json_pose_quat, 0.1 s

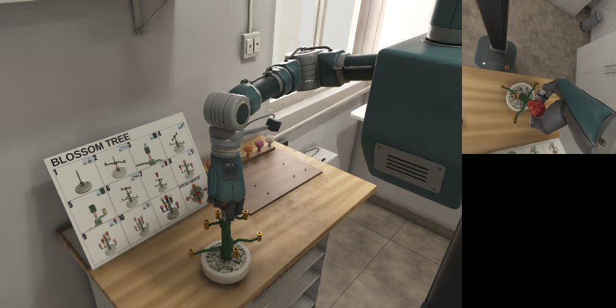R 355 182 214, 45 -17 -88, -75 46 -47, 34, tips 15 22 124, 24 71 125, 6 71 125, -10 43 56, -22 42 51. Camera -98 619 703, 61 -61 -50, -70 -71 1
{"arm": {"position": [0.355, 0.182, 0.214], "rotation": [0.156, -0.483, 0.841, -0.189], "gripper": 0.034, "thumb": [0.015, 0.022, 0.124], "index": [0.024, 0.071, 0.125], "middle": [0.006, 0.071, 0.125], "ring": [-0.010, 0.043, 0.056], "little": [-0.022, 0.042, 0.051]}}

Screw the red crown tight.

{"arm": {"position": [0.355, 0.184, 0.213], "rotation": [0.103, -0.244, 0.939, -0.220], "gripper": 0.019, "thumb": [0.016, 0.035, 0.122], "index": [0.023, 0.066, 0.124], "middle": [0.006, 0.066, 0.123], "ring": [-0.010, 0.042, 0.056], "little": [-0.021, 0.041, 0.052]}}
